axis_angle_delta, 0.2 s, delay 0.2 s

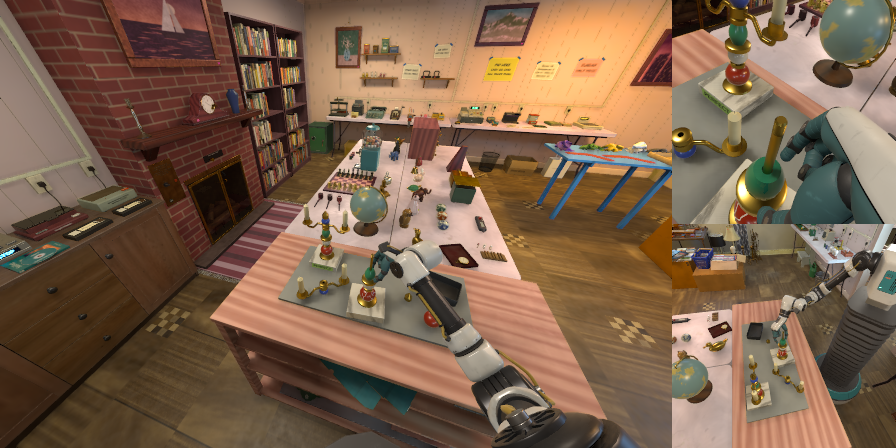R 513 -362 974, 14 39 -91, 94 -34 0, 31, tips 15 15 124, 15 78 125, 6 44 75, -10 40 66, -21 39 60. Base. Camera 73 -40 1556, 75 -31 -58, -38 -93 0

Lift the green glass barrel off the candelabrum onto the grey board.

position: 0.4 1.1 -0.2; rotation: -0.97 0.21 -0.12 0.2; gripper: 0.4; thumb: 0.0 1.0 0.0; index: 0.0 -1.4 0.0; middle: 0.0 0.0 0.0; little: -0.1 0.0 0.0
base: 0.0 0.0 0.0
